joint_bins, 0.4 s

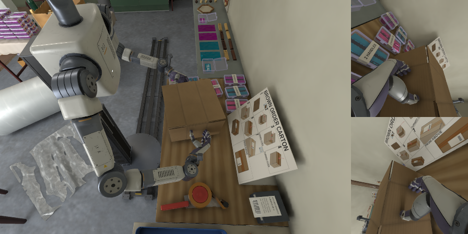R joints 6 41 -27 75 138 -49 -2, 485 -205 934, -9 100 2, 92 9 -37, 69, tips 15 5 124, 21 89 125, 4 89 125, -12 90 121, -27 92 108. L joints -11 32 -17 97 109 -29 17, 452 128 939, 10 -99 -5, -92 -11 37, 71, tips 13 -2 124, 21 -89 126, 4 -88 125, -12 -90 122, -28 -92 108. Torso joints 853. Base. Camera 356 -630 1719, 2 56 -82, 99 -10 -5

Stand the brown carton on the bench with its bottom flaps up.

124 135 132 132 130 132 137 182 128 128 128 128 128 128 128 128 128 128 128 128 128 128 128 146 133 112 125 116 129 152 180 130 126 127 128 128 128 128 127 129 128 128 128 128 128 128 128 128 128 128
